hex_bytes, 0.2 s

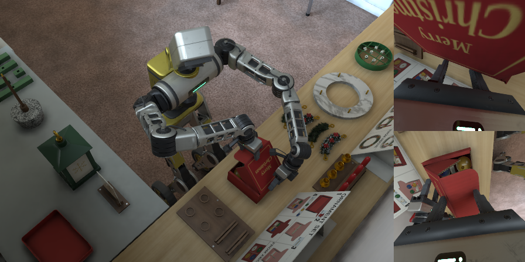R 200 1258 712, 22 98 3, -70 13 70, 64. L 314 1390 633, -34 91 -25, 64 42 64, 50. Base. Camera 2299, -1 84 54, 100 1 0

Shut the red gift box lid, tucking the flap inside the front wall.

8008008008008008006B28057FE8018008008008AF800800800
